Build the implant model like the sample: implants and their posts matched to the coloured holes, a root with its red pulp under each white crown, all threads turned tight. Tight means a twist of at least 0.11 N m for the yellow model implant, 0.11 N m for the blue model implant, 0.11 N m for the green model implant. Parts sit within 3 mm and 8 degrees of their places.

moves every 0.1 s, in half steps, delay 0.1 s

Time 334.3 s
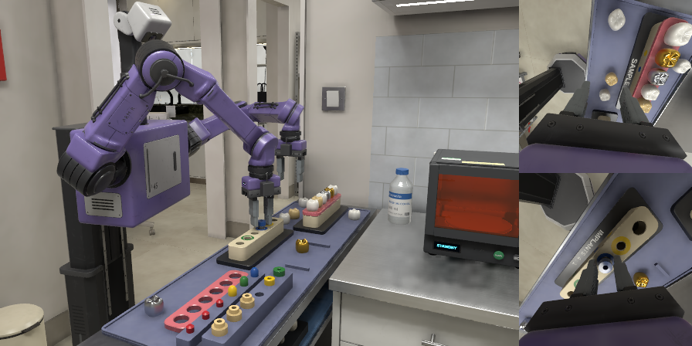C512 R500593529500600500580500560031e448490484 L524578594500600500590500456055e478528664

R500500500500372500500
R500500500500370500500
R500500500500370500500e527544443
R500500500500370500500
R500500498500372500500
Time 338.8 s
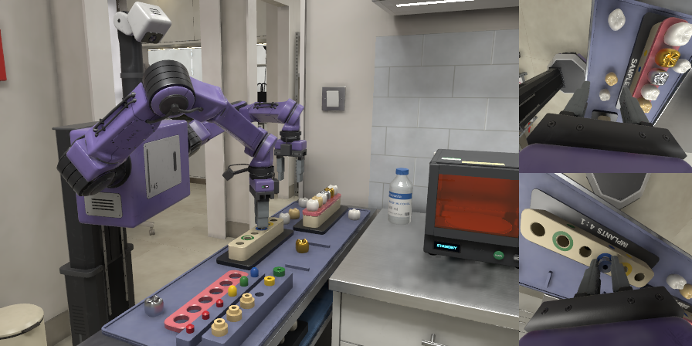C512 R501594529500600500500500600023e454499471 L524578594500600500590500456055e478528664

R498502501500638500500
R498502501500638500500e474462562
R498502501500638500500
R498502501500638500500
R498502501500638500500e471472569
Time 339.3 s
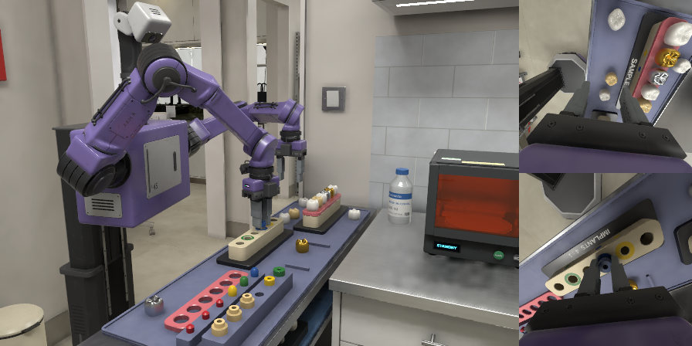C512 R501594529500600500581500559023e449492482 L524578594500600500590500456055e478528664

R498502501500638500500
R500502502500638500500
R500502502500638500500e472488571
R500502502500632500500
R500502502500592500500
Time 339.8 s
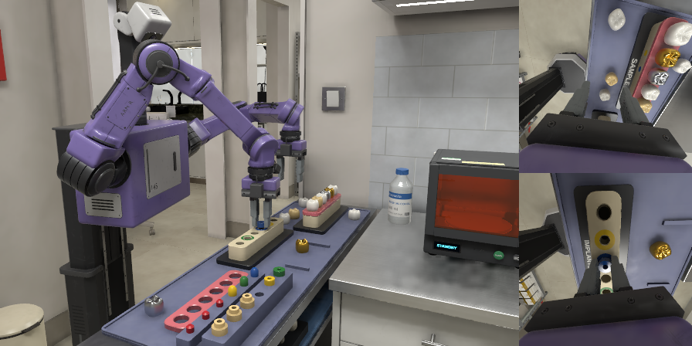C512 R500594529500600500592500461023e443487497 L524578594500600500590500456055e478528664

R500500502500548500500
hold
hold
hold
R500500500500500500500
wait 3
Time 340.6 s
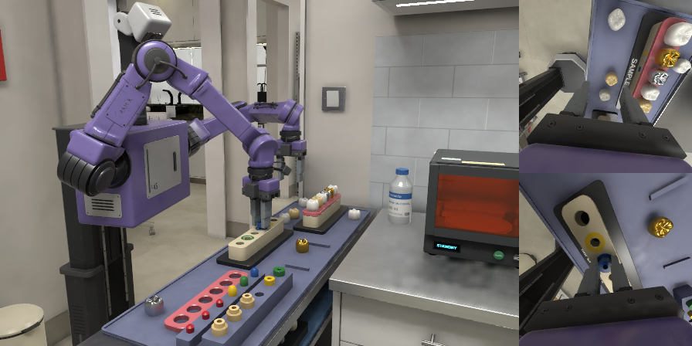C512 R500594529500600500575500434023e440486503 L524578594500600500590500456055e478529664

R500500500500456500510
R500500502500412500508
R500500500500380500500e528510439
R500502500500372500500
R500500498500370500500
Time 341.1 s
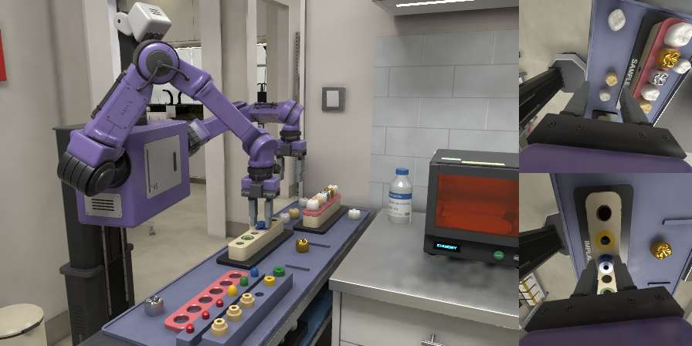C512 R500594529500600500598500478031e443487498 L524578594500600500590500456055e478529664

R500500500500370500500e531522433
R500500500500370500500
R500500500500370500500
R500500498500370500500e530534435
R500500500500370500500
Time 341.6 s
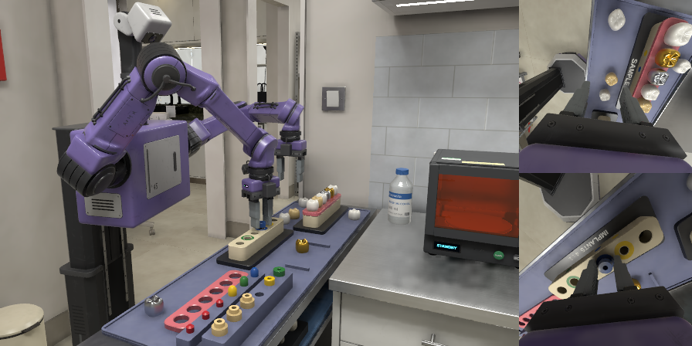C512 R500594529500600500565500576031e450492481 L524578594500600500590500456055e478529664

R500500500500372500500e529544439
R500500500500372500500
R500500500500372500500e526548447
R500500500500370500500
R500500500500370500500e524552454
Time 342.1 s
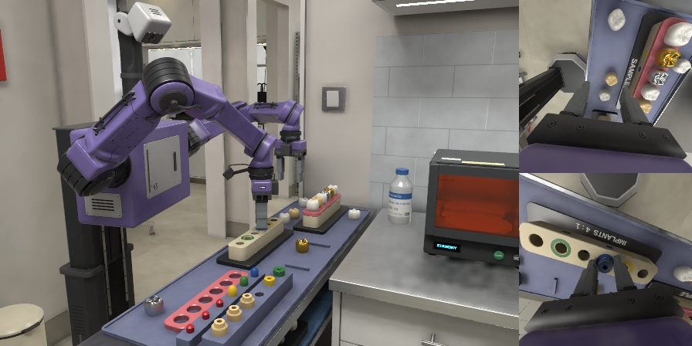C512 R500594529500600500474500597031e456502468 L524578594500600500590500456055e478528664

R500500500500370500500
R500500500500370500500e520556462
R500500500500370500500
R498502500500370500500e516554469
R499500498500372500500
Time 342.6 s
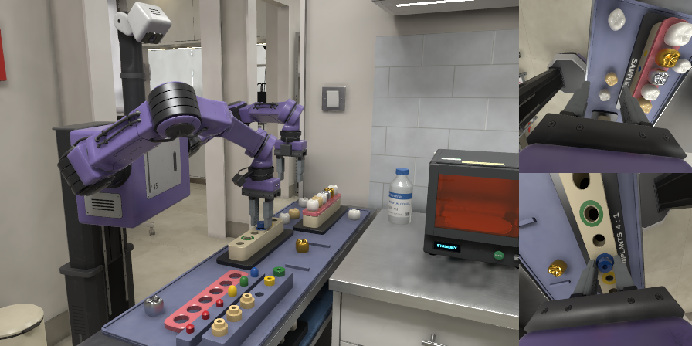C512 R501594529500600500405500532031e460513460 L524578594500600500590500456055e478529664

R498500500500372500500e514554475
R500500500500370500500
R500502500500370500500e513556481
R502500500500370498500
R500500500500370500500e508554483
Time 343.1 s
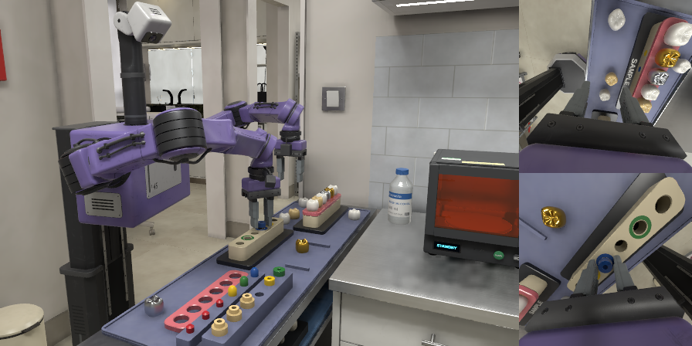C512 R500594529500600500415500448031e462523456 L524578594500600500590500456055e478528664

R500500500500370500500
R500500500500370500500e507552489
R500500500500370500500
R500500500500370500500e506554493
R498500500500378500500
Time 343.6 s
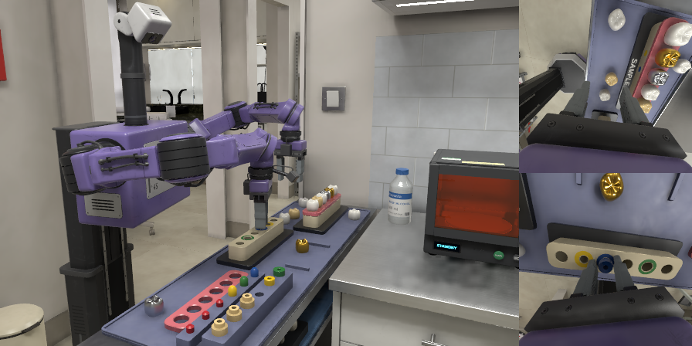C512 R501594529500600500496500400031e464534454 L524578594500600500590500456055e478529664

R500500500500414500500
hold
R500500500500486500500
hold
hold
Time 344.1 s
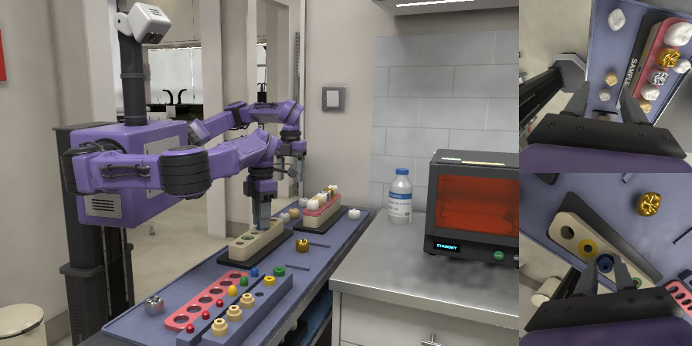C512 R501594529500600500543500410031e464540453 L524578594500600500590500456055e478529664

R500500500500546500469e498486500
R500500500500594500500
R500500500500628500500e495454503
R500500500500638500500
R500500500500638500500e492450506
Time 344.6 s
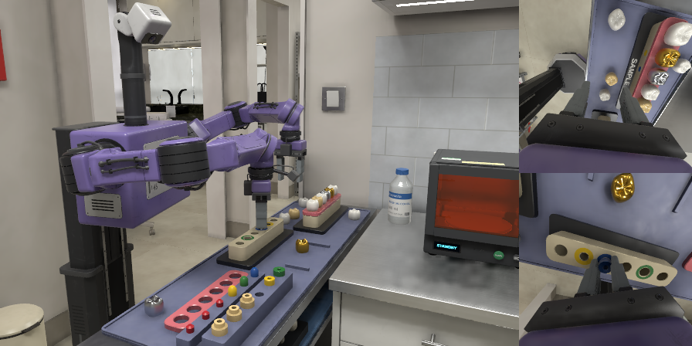C512 R501594529500600500491500400023e464535454 L524578594500600500590500456055e478529664

R500500500500638500500
R500500500500638500500e491448512
R500500500500640500500
R500502500500640500500e489448518
R500502500500640500500
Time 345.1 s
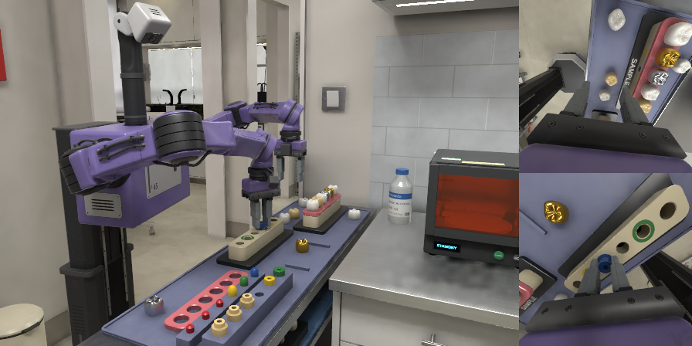C512 R501594529500600500405500467023e462521457 L524578594500600500590500456055e478529664

R500502500500638500500e488448524
R500502500500638500500
R500502500498638500500e486446532
R500502500500640500500
R500502500500638500500e482448539
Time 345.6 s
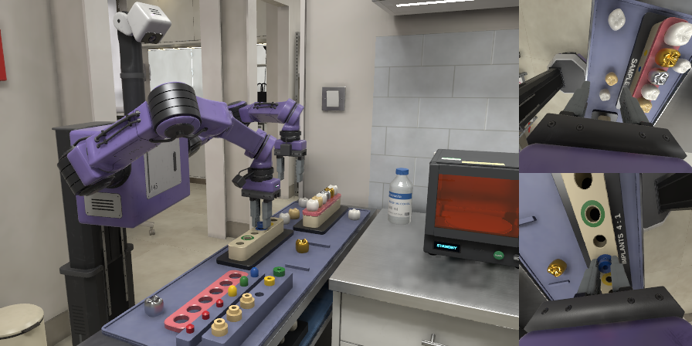C512 R501595529500600500424500565023e458509463 L524578594500600500590500456055e478528664

R500502500500638500500
R500502500500638502500e480450547
R500502500500640502500
R500502500500640500500e476454554
R500502500500638500500
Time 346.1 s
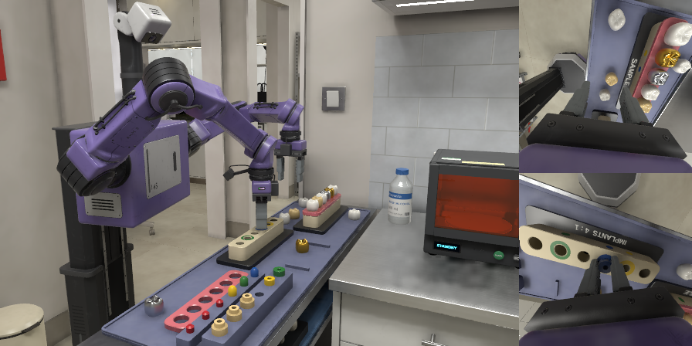C512 R500595529500600500508500600023e455500471 L524578594500600500590500456055e478528664

R500502500500638500500e473460559
R500502500500638500500
R500502500498638500500e471468567
R500502500498638500500
R500502500500638500500
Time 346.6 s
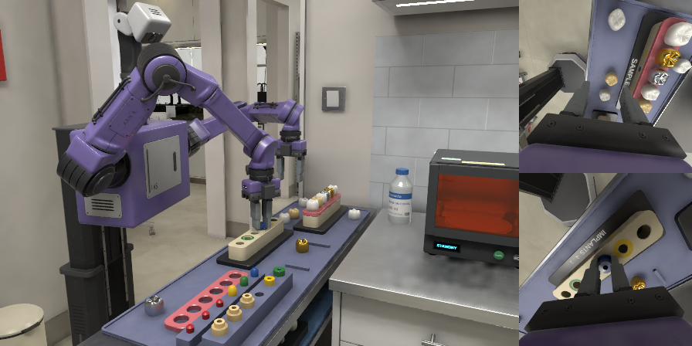C512 R500595529500600500590500544023e449491484 L524578594500600500590500456055e478529664

R500502500500638500500e472480571
R500502500500638500500
R500502500500632500500
R500502500500592500500
R500500500498548501500
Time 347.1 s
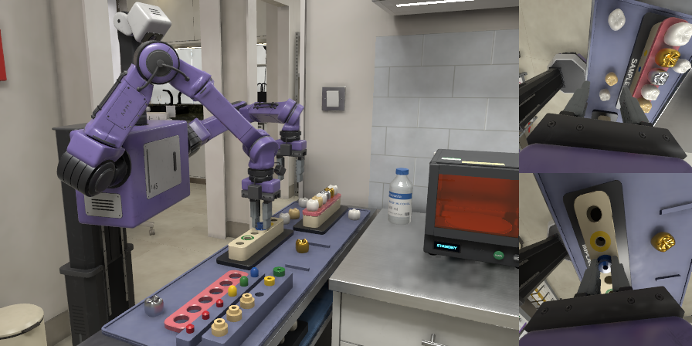C512 R500595529500600501581500441023e441487502 L524578594500600500590500456055e478529664

hold
hold
hold
R500500500500452500510e512502468
R500500500500406500508
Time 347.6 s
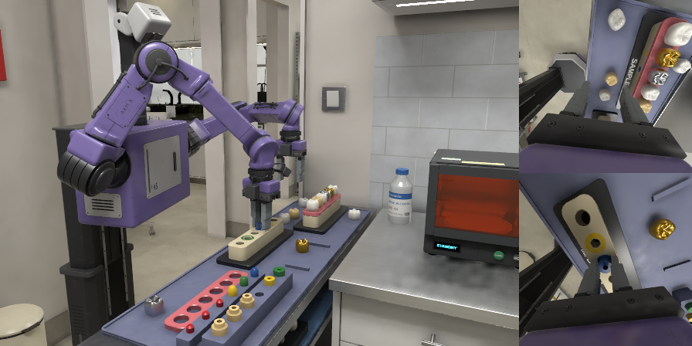C512 R500595529500600500578500437023e441487503 L524578594500600500590500456055e478529664

R500500500500372500500
R500500498500364500500e530514427
R500500500500362500500
R500500500500362500500
R500500500500362500500e530530429
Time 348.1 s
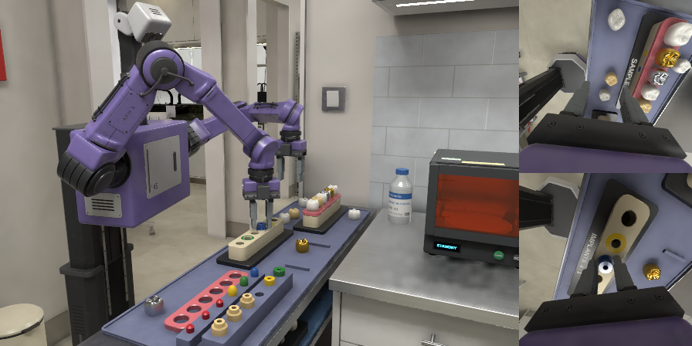C512 R500595529500600500593500535031e448490488 L524578594500600500590500456055e478528664

R500498500500362500500
R500498500500362500500
R500500500500362500500e528544435
R498500500500362502500
R500500500500362502500
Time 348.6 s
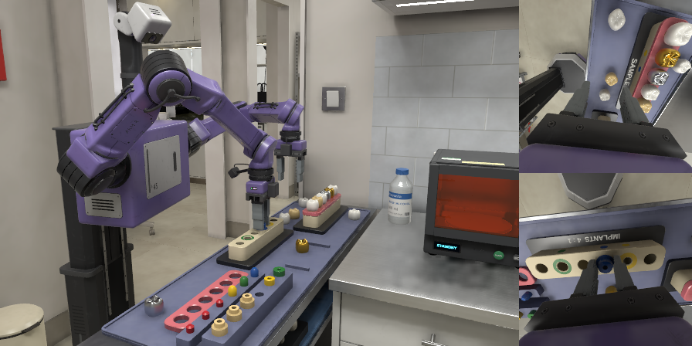C512 R500595529500600500516500599031e454498473 L524578594500600500590500456055e478529664

R500500498500362500500e526554447
R500500500500362500500
R500500500500362500500e522558454
R500498500500362500500
R500500500500362500500e517558463
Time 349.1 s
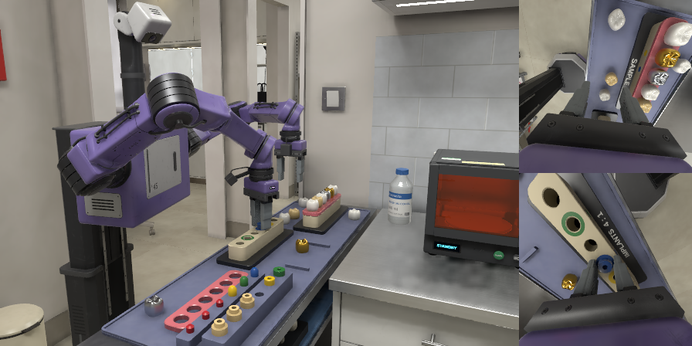C512 R500595529500600500430500572031e458507465 L524578594500600500590500456055e478528664

R500500500500362500500
R500500500500362500500e515558471
R500498500500362500500
R500500500500360500500e512558476
R500500500500360500500
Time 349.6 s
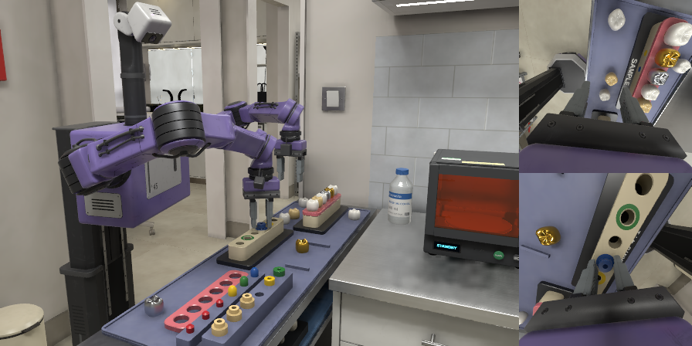C512 R501595529500600500403500476031e461520458 L524578594500600500590500456055e478529664

R500500500500362500500e511560482
R500500500500362500500
R498500500500362500500e507558487
R500500500500362500500
R500500500500362500500e506556493
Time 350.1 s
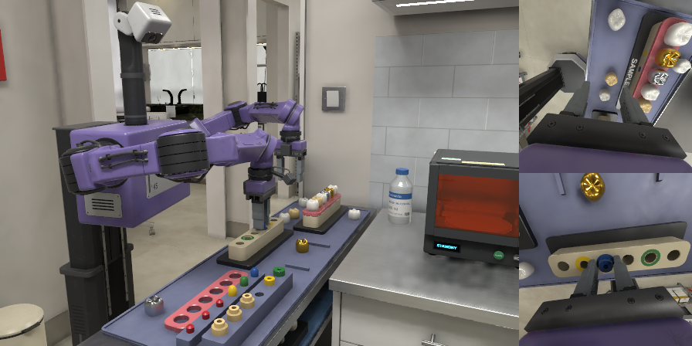C512 R500595529500600500482500402031e464534454 L524578594500600500590500456055e478529664

R500500500500368500500
R500500500500406500500
hold
hold
hold
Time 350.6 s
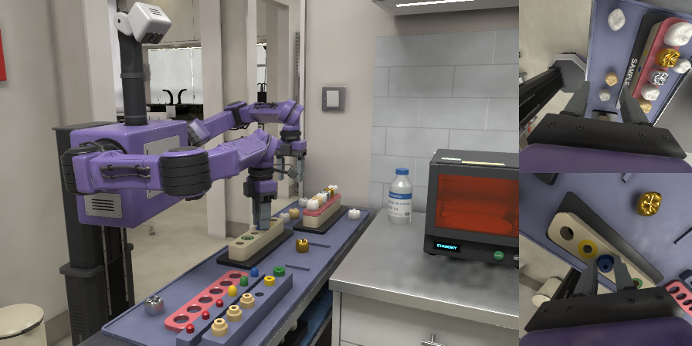C512 R501595529500600500543500410031e465540453 L524578594500600500590500456055e478529664

hold
R498500500500546500469e498486500
R498500500500592500500
R500500500500628500500e495454503
R498500500500638500500
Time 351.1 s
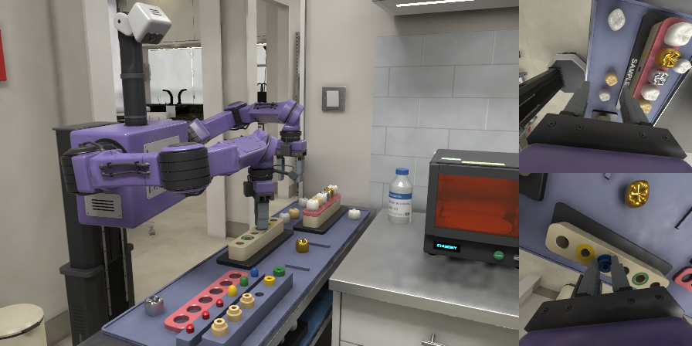C512 R501595529500600500502500400023e464536454 L524578594500600500590500456055e478529664

R498500500500638500500e493452504
R498500500500638500500
R500500502500638500500e491446512
R500500502500640500500e490446514
R500500502500640500500
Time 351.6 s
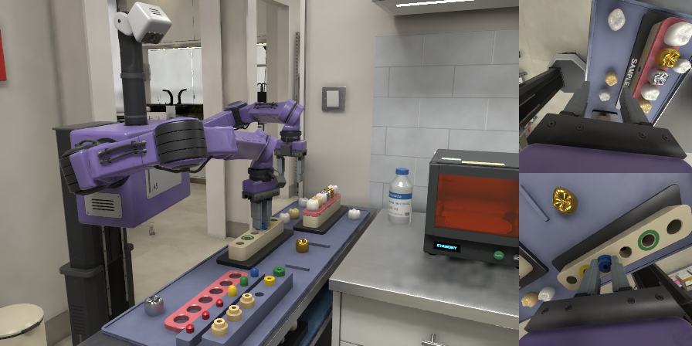C512 R501595529500600500421500439023e463527455 L524578594500600500590500456055e478529664

R500500502500638500500e489446520
R500500502500638500500
R500500502500638500500e486446525
R500500502500638500500
R500500500500638500500e484448533
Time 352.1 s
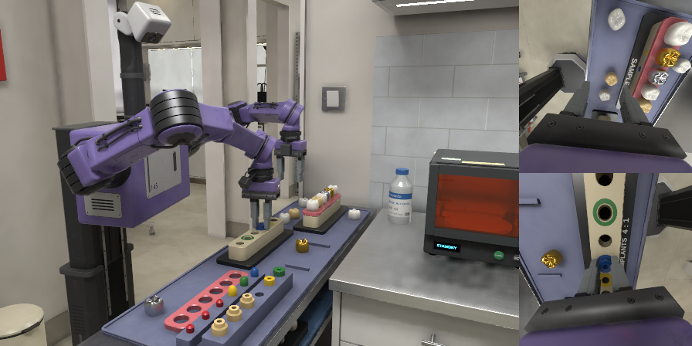C512 R500595529500600500407500538023e460515460 L524578594500600500590500456055e478528664

R500500500500640500500
R500500500500636500500e482450539
R500500500500614500500
R500500500500592500500
R500500500500574500500
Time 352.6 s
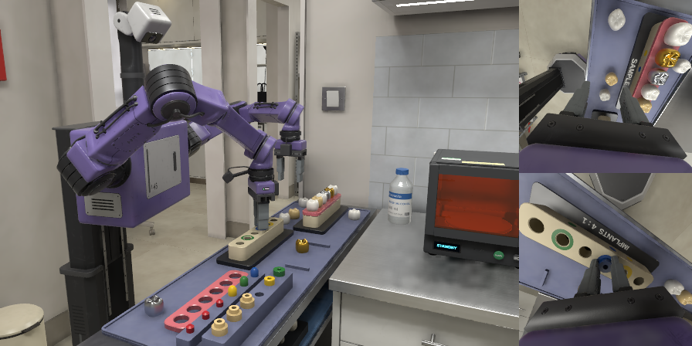C512 R500595529500600500479500598023e456503468 L524578594500600500590500456055e478528664

R500500500500568500500e489478526
R500500500500566500500
R500500500500566500500
R500500500500566500500
R500500500500564500500e489482526
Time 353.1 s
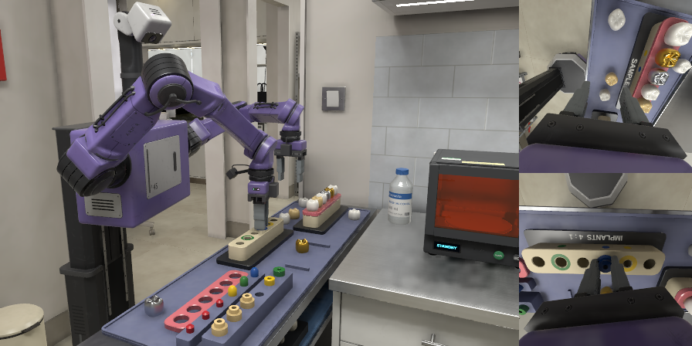C512 R500595529500600500529500596023e454498474 L524578594500600500590500456055e478528664

R500500500500546500500
hold
hold
hold
hold
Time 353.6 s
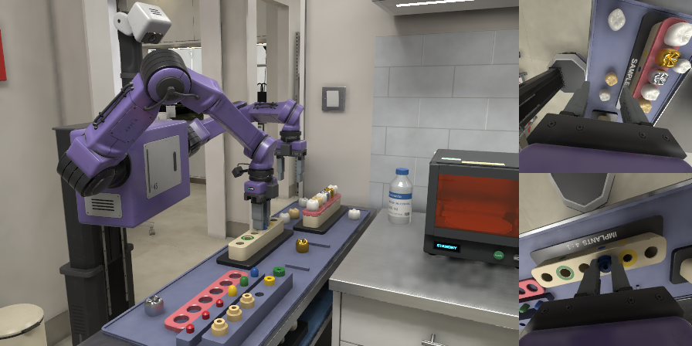C512 R500595529500600500552500585023e452495477 L524578594500600500590500456055e478529664

R500500500500500500510
R500500500500500500508
hold
hold
R500492500
R500480500
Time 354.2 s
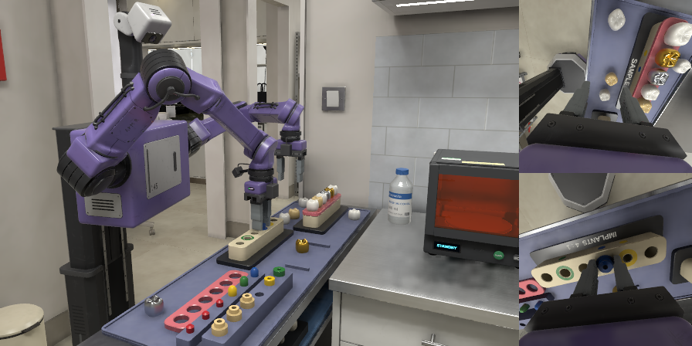C512 R500595529500600500552500585031e452495477 L524578594500600500590500456055e478529664

R500470484500494500500
R501466453500484500500
R501472420500472500503
R503484398500464500500e475512411
R503496389500458500500e474522405
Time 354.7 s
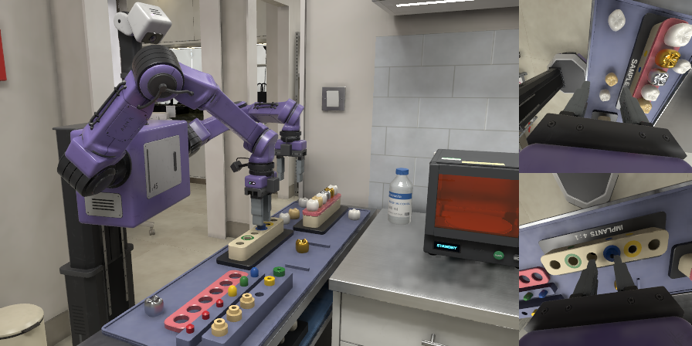C512 R501589521500600500542500591034e447494467 L524578594500600500590500456055e478529664

R504502386498456501500e472528406
R506502386498456500500e468530414
R503502387498458501500e463532417
R503502387500458500500e460534420
R504500386500458500500e459538426
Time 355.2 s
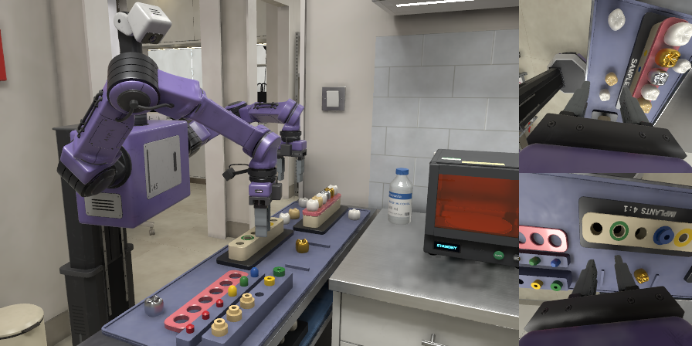C512 R502589496500600500511500599034e440501447 L524578594500600500590500456055e478529664

R504502386500458500500e458538430
R504502386498458500500e458542436
R503502387498456500500e459542442
R503502387498456500500e459542449
R504502392498458501500e463538458
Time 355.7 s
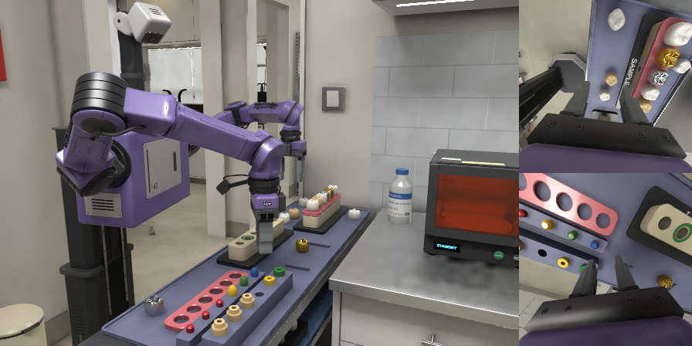C512 R502590471500600500479500598034e430510433 L524578594500600500590500456055e478529664

R505504398498462501500e469536466
R507512421500470500500
R512520453500482500500
R512522478
hold
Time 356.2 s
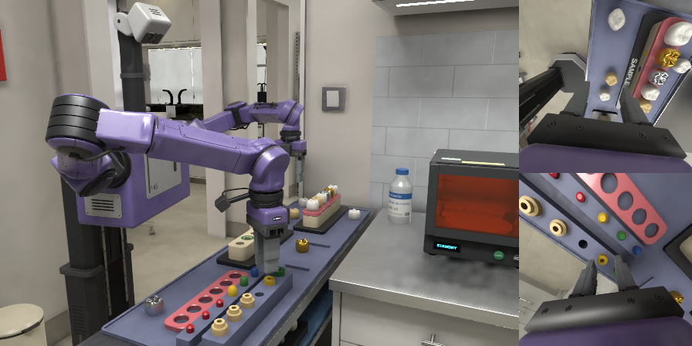C512 R504592454500600501457499590034e427516428 L524578594500600500590500456055e478529664

hold
hold
hold
hold
hold
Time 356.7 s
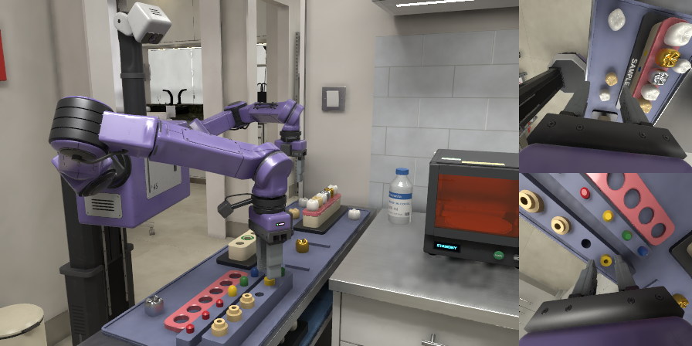C512 R504593453500600500457500590034e427516428 L524578594500600500590500456055e478529664

hold
R501514502
R501528502
R501534502500498500500
R502526500
R500516500
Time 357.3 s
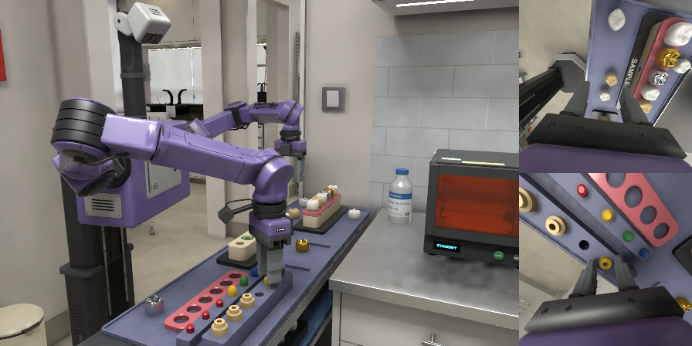C512 R505597454500600500457500590034e429517428 L524578594500600500590500456055e478529664

hold
hold
hold
R500498500500500500466
hold
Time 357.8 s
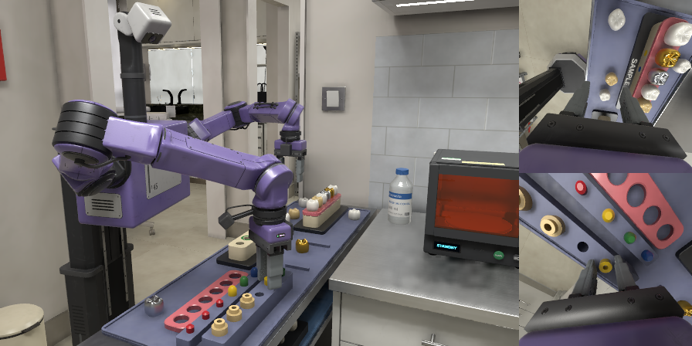C512 R505599454500600500456500590032e429518428 L524578594500600500590500456055e478529664

hold
hold
R500498500
R500486500
R500470500
R500452502e489488501
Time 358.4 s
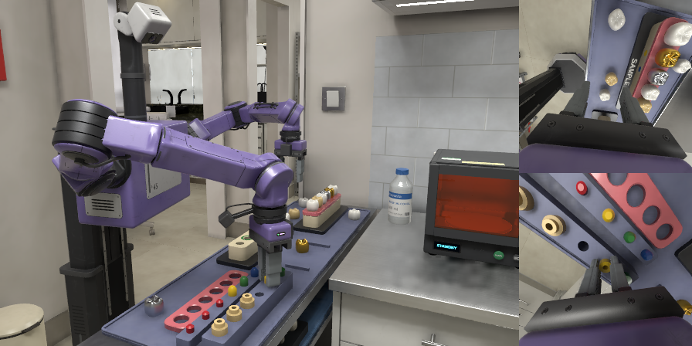C512 R505598454500600500456500590021e429518428 L524578594500600500590500456055e478529664

R499440506500498500500e489484503
R500438527500488500500e496480507
R500446549500474500500e507478514
R500462574500462500500e518480519
R500478584500456500500e526484521
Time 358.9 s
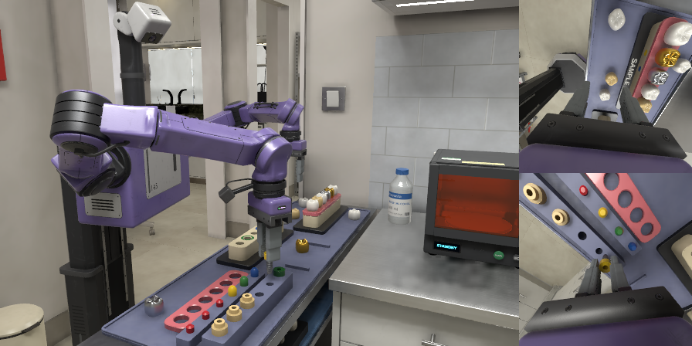C512 R505585461500600500445500584021e428513430 L524578594500600500590500456055e478529664

R501488589500452500500e532488522
R498494590500452500500e534492523
R498496590500452500500
R498494590502452500500
R498494590502452500500
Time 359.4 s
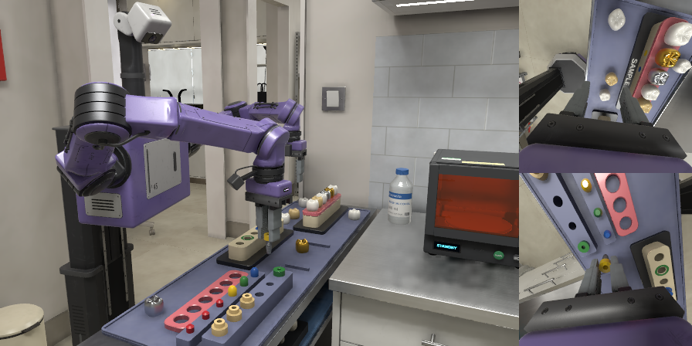C512 R505583480500600499419501559021e436511436 L524578594500600500590500456055e478529664

R500494591502452500500
R501494589500454500500e541498533
R499494588500454500500
R499494588500452500500
R498494590502452500500
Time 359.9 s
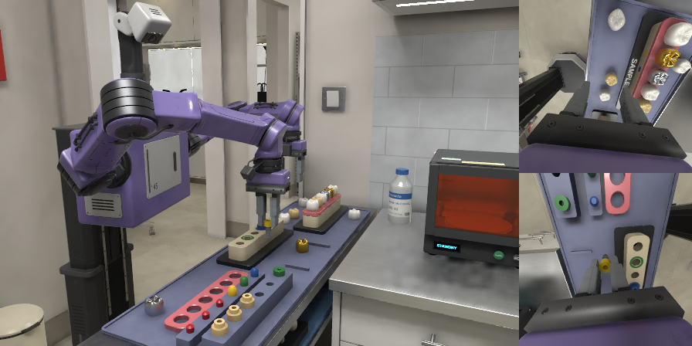C512 R505582500500600499404500527021e445509444 L524578594500600500590500456055e478528664

R498494590502452500500
R498494590502454500500e543506544
R501494589500452498500e542510546
R501496589500452498500e541510549
R501498589500452498500e540512553
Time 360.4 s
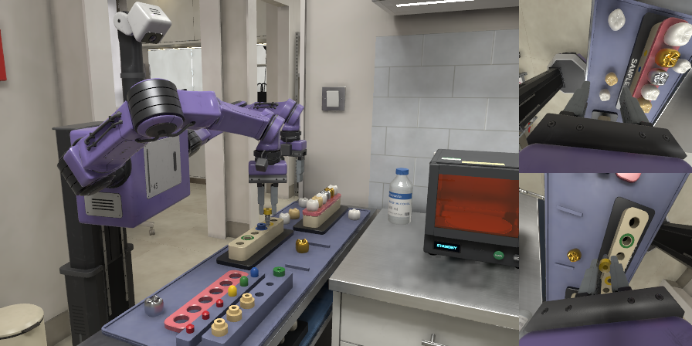C512 R505581517500600499400500494021e452510452 L524578594500600500590500456055e478528664

R498502590502454500500
R498506584502456500500
R498510576500460500500
R499520555500470498500
R500528533500482498500
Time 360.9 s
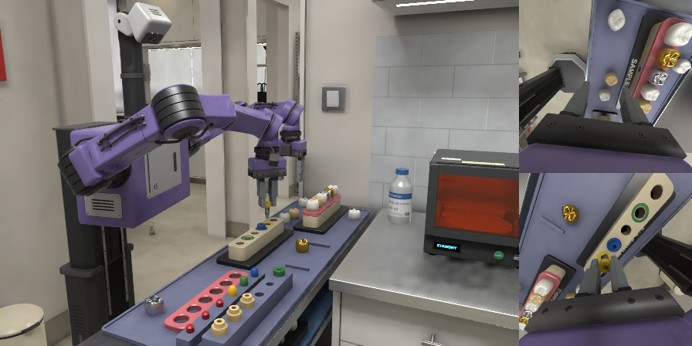C512 R505582535500600499407500462021e461512464 L524578594500600500590500456055e478529664

R501524515
R501514504
hold
hold
hold
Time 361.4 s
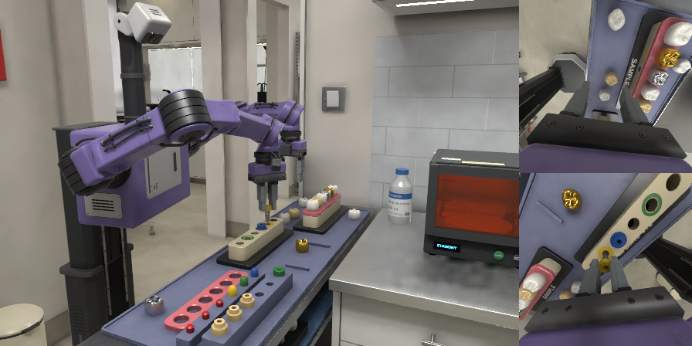C512 R505586538501600500410501457021e463515467 L524578594500600500590500456055e478529664

R501504496
R501508494
R501520494e507516496
R500530498
R500530500
R500524500
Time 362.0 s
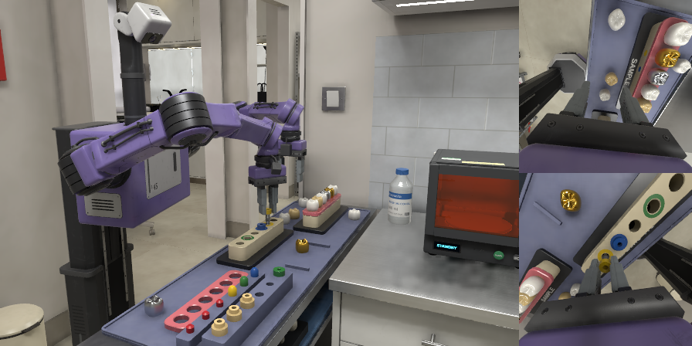C512 R505589538501600500410500457021e464517466 L524578594500600500590500456055e478528664

hold
hold
hold
R500500498500546500500
R500500498500592500500e489466518
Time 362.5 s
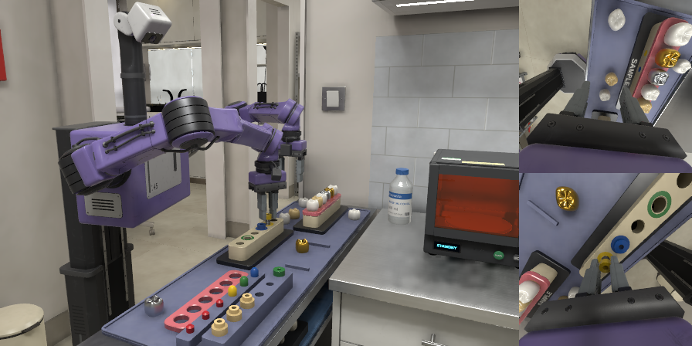C512 R505592538500600500409500458021e464517467 L524578594500600500590500456055e478529664

R500500498500626500500
R500500498500636500500
R500502498500638500500e479446536
R500502498500640500500
R500502498500640500500e477452542
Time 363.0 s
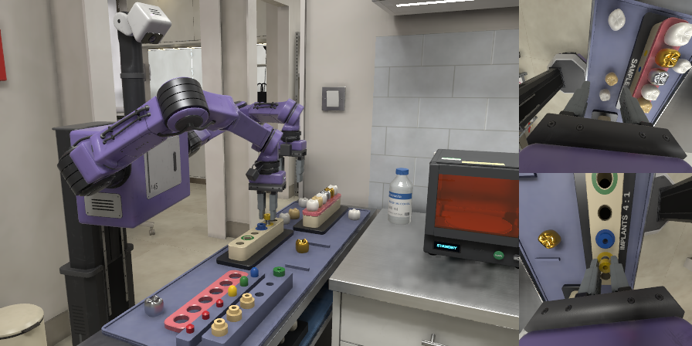C512 R505592538500600500407500538021e461508472 L524578594500600500590500456055e478529664

R500502498500638500500
R500502498500638500500
R500502498500638500500e472458555
R500502498500640500500
R500502498500640500500
